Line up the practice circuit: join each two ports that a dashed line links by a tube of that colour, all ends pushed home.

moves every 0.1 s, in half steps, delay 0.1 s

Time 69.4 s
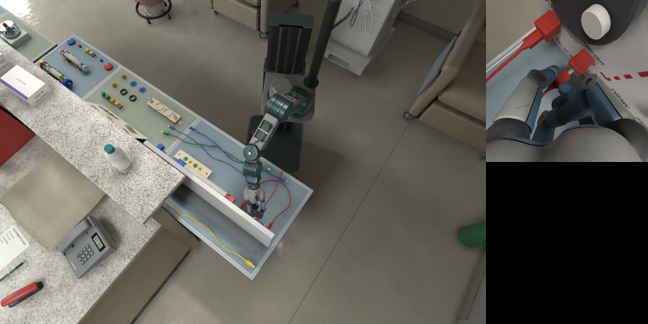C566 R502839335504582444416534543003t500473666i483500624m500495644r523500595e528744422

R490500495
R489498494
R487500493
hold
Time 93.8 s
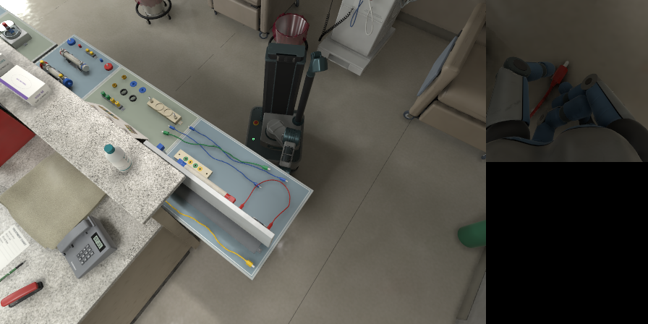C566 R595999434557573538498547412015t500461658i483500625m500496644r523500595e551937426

R507510504
R504508502
R501506501
R500506500
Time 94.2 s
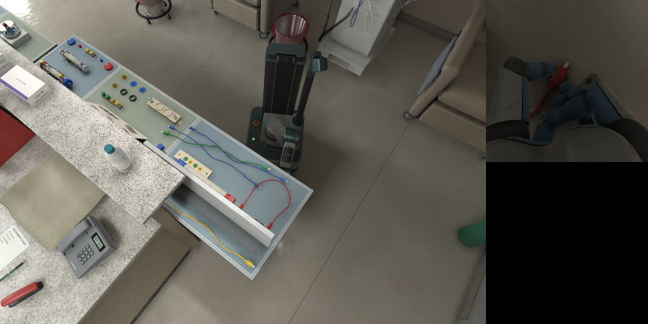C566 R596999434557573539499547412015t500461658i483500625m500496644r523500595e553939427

hold
R500504500
R500504500
R500506500
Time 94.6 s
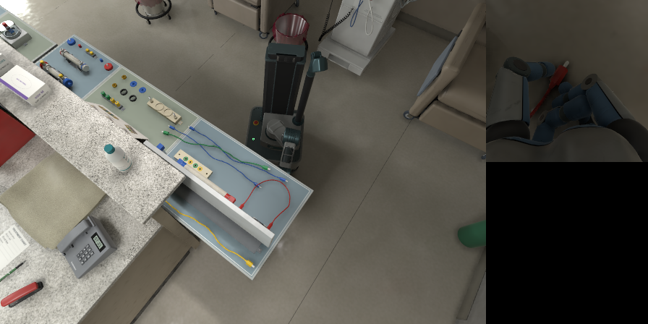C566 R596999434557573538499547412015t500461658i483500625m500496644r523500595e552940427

R500504500
R500504500
R500504500
R500506500
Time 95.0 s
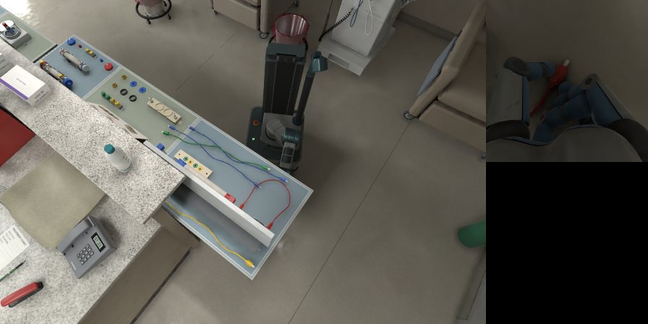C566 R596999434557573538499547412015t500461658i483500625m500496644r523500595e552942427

hold
R500504500
R500504500
R500506500m500496497
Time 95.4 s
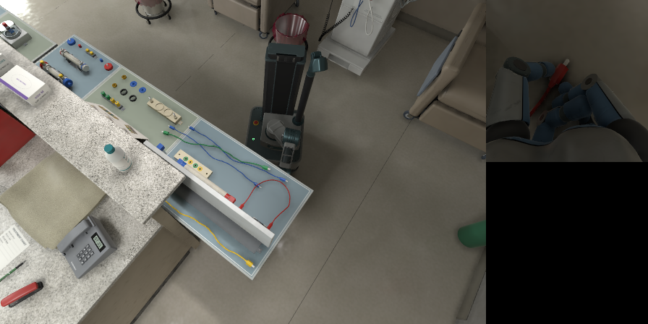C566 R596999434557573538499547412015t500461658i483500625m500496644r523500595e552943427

R500500500t500500499m500493495
Rt500501499m500490492
Rm500490492
Rm500494496
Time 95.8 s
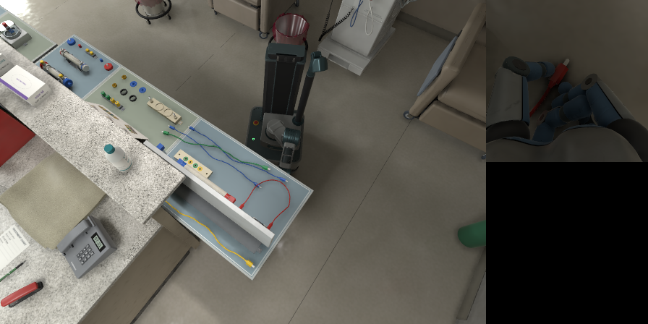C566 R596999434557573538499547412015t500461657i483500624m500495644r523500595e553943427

Rt500500501m500496497
hold
Rt500508501m500496497
Rt500512504
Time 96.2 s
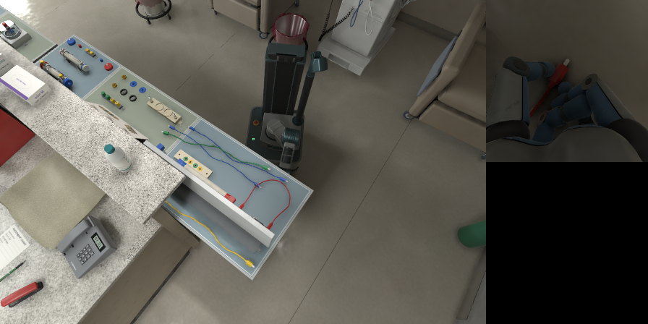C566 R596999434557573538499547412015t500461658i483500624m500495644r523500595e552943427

Rt500512504
R499502499t500512503m500496497
Rt500512502
Rt500516500
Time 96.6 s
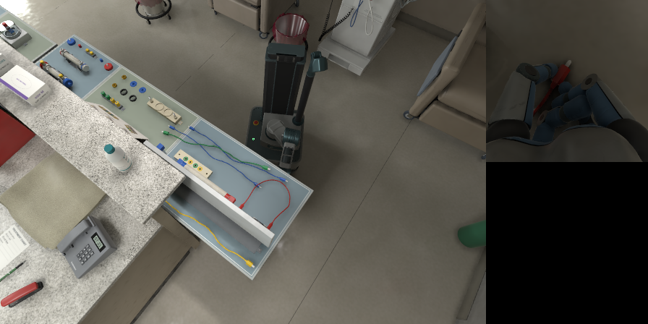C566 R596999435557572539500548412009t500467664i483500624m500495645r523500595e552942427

Rt500516498
Rm500494495
Rm500491492
Rm500487488
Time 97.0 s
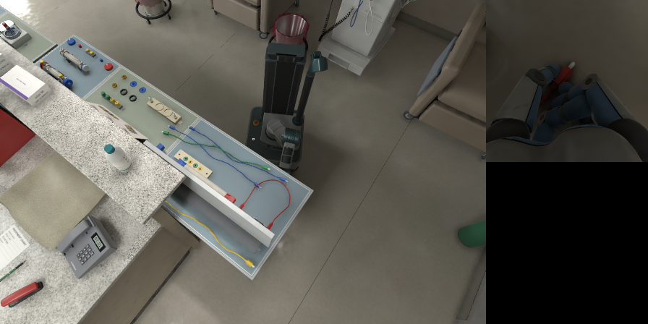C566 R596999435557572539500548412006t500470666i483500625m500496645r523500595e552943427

Rm500485485
hold
hold
Rt500513497m500492494
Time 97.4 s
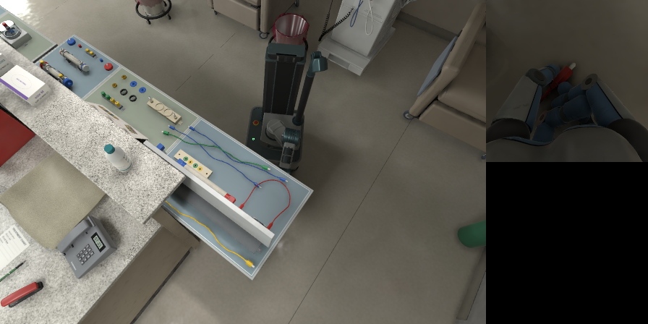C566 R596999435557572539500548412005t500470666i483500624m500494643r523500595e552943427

Rm500495497
R499502496m500496498
Rm500494496
R502502496m500491493
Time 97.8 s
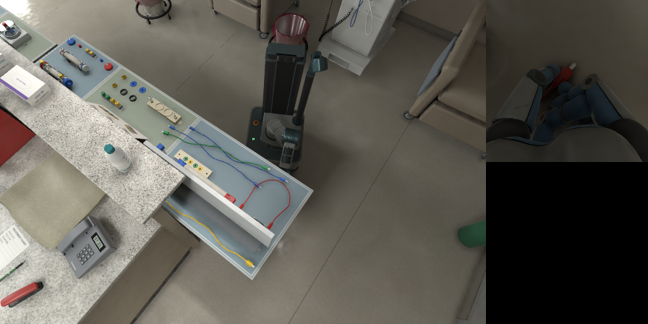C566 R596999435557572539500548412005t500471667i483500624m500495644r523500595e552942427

Rm500488489
R500502497m500486487
hold
Rm500486486
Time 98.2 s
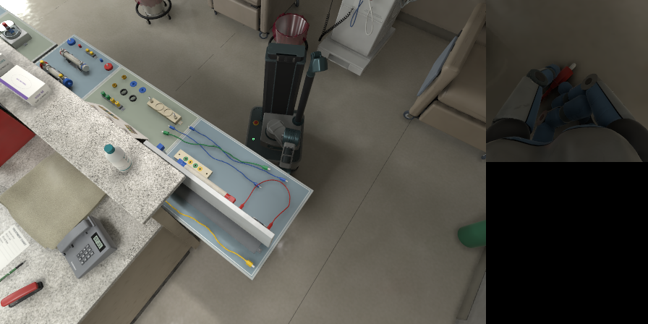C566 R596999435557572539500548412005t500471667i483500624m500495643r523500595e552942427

Rt500516495m500492493
Rt500537484m500495497
Rm500496498
Rt500537483m500493496
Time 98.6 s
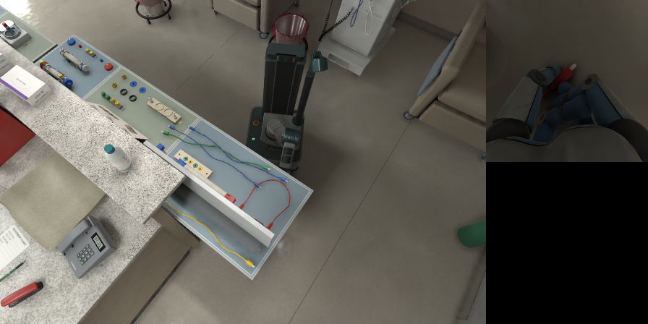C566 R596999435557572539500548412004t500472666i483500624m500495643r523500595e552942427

Rt500536483m500488493
Rt500536483m500489493
Rm500489494
hold
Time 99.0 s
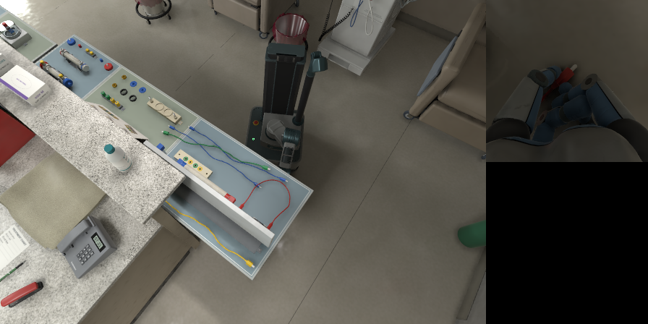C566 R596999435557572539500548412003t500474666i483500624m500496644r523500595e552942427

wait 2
R500494497
R500480497
R503460500499500501500
R504442502
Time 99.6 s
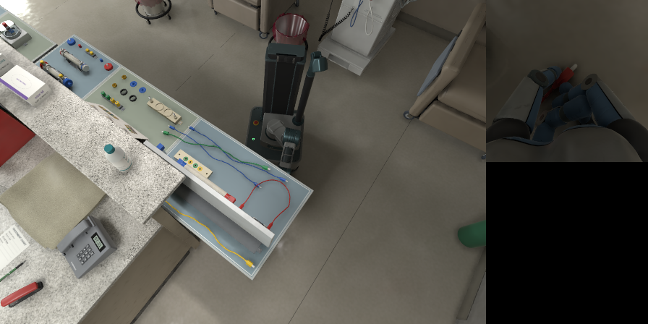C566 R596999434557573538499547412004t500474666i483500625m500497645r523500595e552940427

R511424506
R518412510
R526406516
R531404518
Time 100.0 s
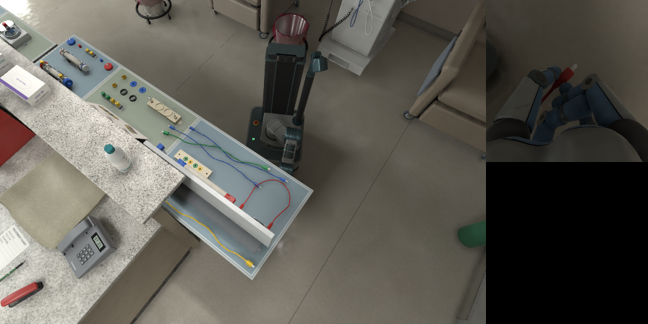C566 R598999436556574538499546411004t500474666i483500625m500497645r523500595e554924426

R533404518
R535404519e533414535
R535404519
R532406519
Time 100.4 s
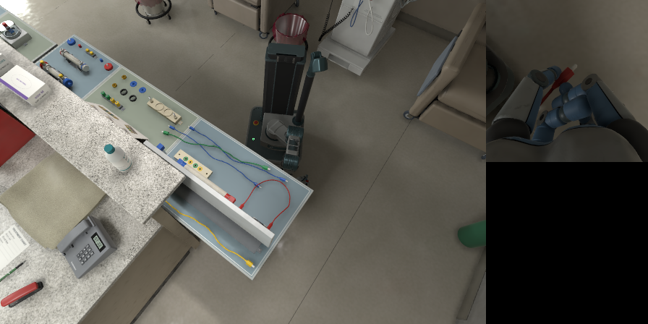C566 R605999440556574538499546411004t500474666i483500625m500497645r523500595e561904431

R528416518
R524428513
R518446510
R513462507
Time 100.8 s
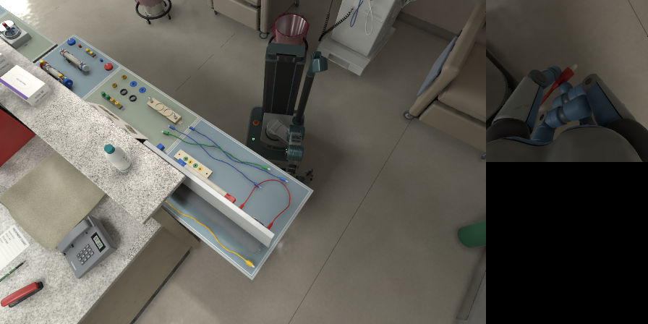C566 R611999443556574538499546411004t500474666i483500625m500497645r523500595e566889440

R508480503
hold
hold
hold
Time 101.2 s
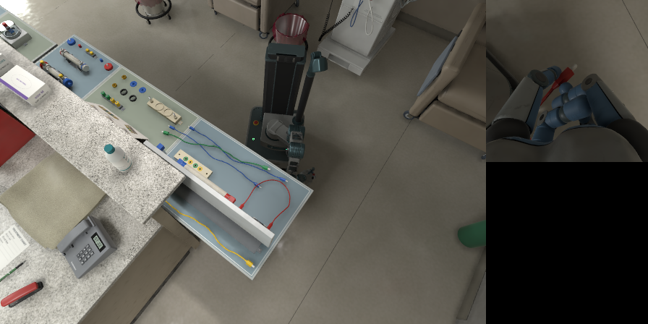C566 R612997444556573538499547412004t500474666i483500625m500497645r523500595e568885443

hold
R500498500
R500492500e501494501
R500482500e501484501
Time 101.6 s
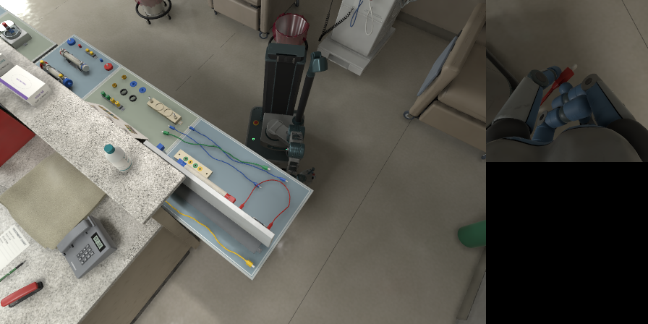C566 R612997444556573538499547412004t500474666i483500625m500497645r523500595e568885443

R500474500e500474500
R499466499e500466503
R500456500e500458503
R500454500e501456504
